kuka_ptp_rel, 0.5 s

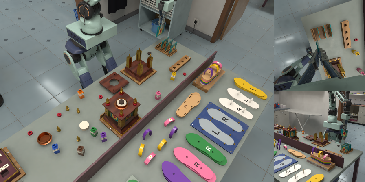R joints -15 27 45 104 -22 58 -21, 330 361 1003, 0 1 -100, 100 -1 0, 3. Torso joints 354. Base. Camera 1030 -713 1746, -41 52 -75, 73 68 6

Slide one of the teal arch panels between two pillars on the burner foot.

PTP_REL {A1 17.43, A2 -9.85, A3 1.35, A4 6.00, A5 7.63, A6 0.66, A7 -19.02}
GRIP(0.0)
